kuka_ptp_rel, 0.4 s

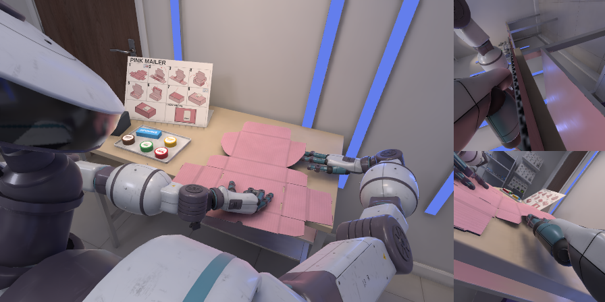R joints 94 28 -37 30 106 -86 -92, 923 -306 762, 7 40 -91, 16 90 41, 35, tips 73 128 91, 36 177 121, 6 189 126. L joints 86 35 -85 122 -14 -50 -2, 693 -91 811, 95 2 -32, -3 100 -1, 84, tips 18 15 150, 21 -125 154, 8 -55 93. Torso joints 353. Base. Camera 43 -249 1445, 76 30 -58, 39 -92 4

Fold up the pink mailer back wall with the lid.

R: PTP_REL {A1 3.00, A2 -1.42, A3 -2.86, A4 0.90, A5 -3.19, A6 -3.98, A7 0.67}
R: GRIP(35.9)
R: SET_index({index_x -0.2, index_y 1.0, index_z -0.8})
L: GRIP(68.9)
L: SET_thumb({thumb_x -0.2, thumb_y -0.5, thumb_z 0.1})
L: SET_index({index_x 0.5, index_y 1.7, index_z 0.6})
